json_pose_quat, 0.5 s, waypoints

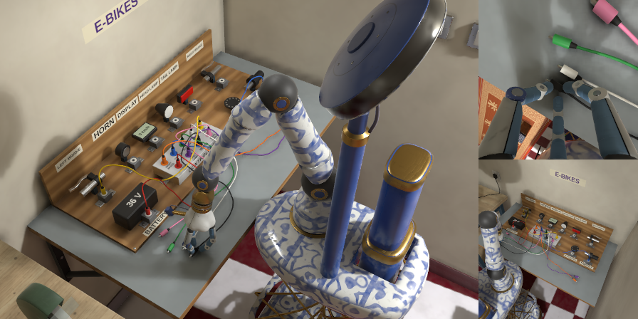R 319 272 26, 1 27 -96, -7 -96 -27, 20, tips 0 -18 146, 15 9 146, -16 9 146. Base. Camera -315 997 1387, 38 -58 -72, -84 -54 -1
{"arm": {"position": [0.319, 0.272, 0.026], "rotation": [0.137, -0.990, 0.034, -0.003], "gripper": 0.020, "thumb": [0.000, -0.018, 0.146], "index": [0.015, 0.009, 0.146], "middle": [-0.016, 0.009, 0.146]}, "base": [0.000, 0.000, 0.000]}

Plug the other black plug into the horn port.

{"arm": {"position": [0.319, 0.279, 0.016], "rotation": [0.137, -0.990, 0.035, -0.003], "thumb": [0.000, -0.018, 0.147], "middle": [-0.015, 0.009, 0.147]}}
